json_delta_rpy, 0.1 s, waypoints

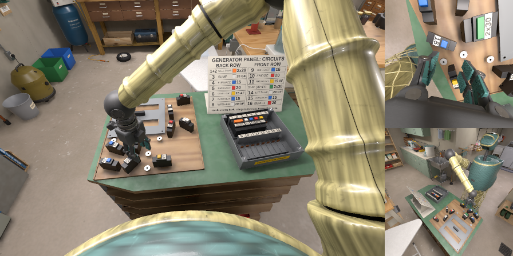R 523 198 999, 0 -1 -100, 85 -53 0, 54. Base. Head -1 48. Camera 129 -1 1564, 67 -1 -74, -2 -100 0

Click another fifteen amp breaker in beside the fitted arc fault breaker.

{"arm": {"position": {"x": -12.4, "y": 37.9, "z": -4.6}, "rotation": {"roll": 0.5, "pitch": 0.0, "yaw": -2.6}}, "base": {"forward": -0.1, "left": 0.0, "turn_left": 0.0}, "head": {"pan": 0.6, "tilt": -0.4}}
